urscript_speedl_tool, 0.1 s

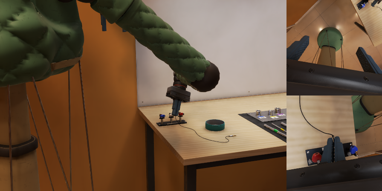R 138 548 1758, -22 84 -50, -86 -40 -30, 4. L -137 140 1770, 0 100 0, 82 0 -58, 110. Camera 611, -1 25 97, 100 3 0

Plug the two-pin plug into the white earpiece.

speedl(in_tool([-0.011, 0.004, -0.002, 0.00, 0.00, 0.00]), a=5) # right
rq_move(255) # right
speedl(in_tool([0.000, 0.000, 0.000, 0.00, 0.00, 0.00]), a=5) # left
rq_move(0) # left
